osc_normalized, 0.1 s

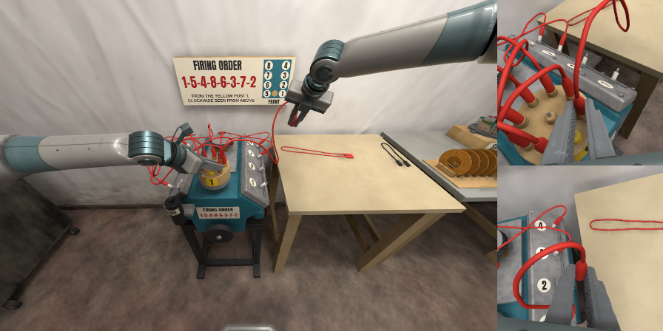R 736 -171 283, 54 7 -84, -25 -94 -24, 14. L 615 114 165, 54 -50 -68, -69 -72 -2, 14. Base. Head 0 40. Camera 136 0 572, 76 0 -64, 0 -100 0

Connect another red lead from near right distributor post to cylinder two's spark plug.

[0.000, 0.000, 0.000, 0.000, 0.000, 0.000, 0.99, 0.008, -0.006, 0.053, -0.024, -0.022, 0.001, 1.00, 0.000, 0.000, 0.000, 0.000, 0.000]
